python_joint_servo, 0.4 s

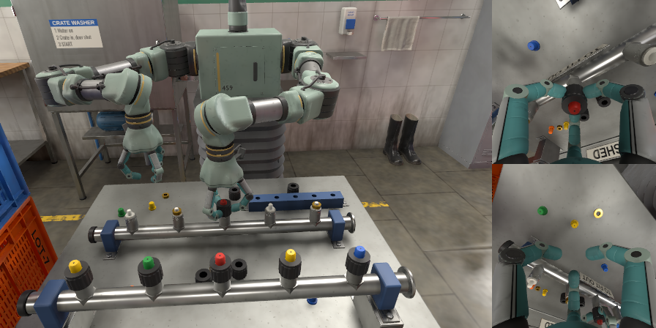R joints 84 54 -80 120 -131 118 107, 425 -258 119, 1 0 -100, -15 99 0, 40, tips 0 -28 133, 24 14 132, -25 14 133. L joints 85 -1 -84 64 -135 114 116, 552 -61 93, 0 0 -100, 3 100 0, 29, tips 0 23 131, 19 -10 131, -20 -10 131. Torso joints 327. Base. Camera 1141 -34 549, -87 4 -49, 5 100 -1
right.servo_j([1.458, 0.946, -1.401, 2.097, -2.291, 2.054, 1.869])
right.gripper.move(0.040)
right.move_thumb(0.000, -0.028, 0.133)
right.move_index(0.024, 0.014, 0.132)
right.move_middle(-0.025, 0.014, 0.133)
left.servo_j([1.476, -0.021, -1.466, 1.123, -2.362, 1.988, 2.021])
left.gripper.move(0.029)
left.move_thumb(0.000, 0.023, 0.131)
left.move_index(0.019, -0.010, 0.131)
left.move_middle(-0.020, -0.010, 0.131)
torso.move(0.327)
base.move(0.000, 0.000, 0.000)

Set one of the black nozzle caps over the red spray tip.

right.servo_j([1.222, 0.998, -1.429, 2.348, -2.443, 1.941, 2.120])
left.servo_j([1.550, -0.016, -1.614, 1.127, -2.160, 1.844, 1.000])
left.gripper.move(0.014)
left.move_thumb(0.000, 0.017, 0.129)
left.move_index(0.010, -0.006, 0.126)
left.move_middle(-0.011, -0.006, 0.126)
